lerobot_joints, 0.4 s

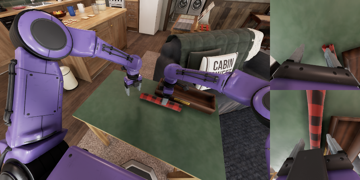R joints 116 2 47 72 -26 -76 -27, 557 -13 69, -1 0 -100, 99 13 -1, 78. L joints 141 12 19 98 -13 -59 -87, 523 186 94, 0 0 -100, 77 -63 0, 70. Torso joints 678. Base. Camera 123 27 591, 62 23 -75, 35 -94 0
{"right_j1.pos": 116.4, "right_j2.pos": 1.8, "right_j3.pos": 46.8, "right_j4.pos": 71.8, "right_j5.pos": -25.6, "right_j6.pos": -76.0, "right_j7.pos": -27.0, "right_grip.pos": 83, "left_j1.pos": 140.7, "left_j2.pos": 12.5, "left_j3.pos": 19.4, "left_j4.pos": 97.7, "left_j5.pos": -12.8, "left_j6.pos": -58.7, "left_j7.pos": -86.7, "left_grip.pos": 75, "t1.pos": 677.8, "forward.pos": 0.0, "left.pos": 0.0, "turn_left.pos": 0.0}

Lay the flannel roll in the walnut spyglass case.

{"right_j1.pos": 117.0, "right_j2.pos": -1.8, "right_j3.pos": 45.3, "right_j4.pos": 69.7, "right_j5.pos": -22.4, "right_j6.pos": -75.5, "right_j7.pos": -18.2, "right_grip.pos": 83, "left_j1.pos": 145.5, "left_j2.pos": 18.1, "left_j3.pos": 15.8, "left_j4.pos": 102.7, "left_j5.pos": -15.0, "left_j6.pos": -59.2, "left_j7.pos": -90.0, "left_grip.pos": 75, "t1.pos": 677.7, "forward.pos": 0.0, "left.pos": 0.0, "turn_left.pos": 0.0}
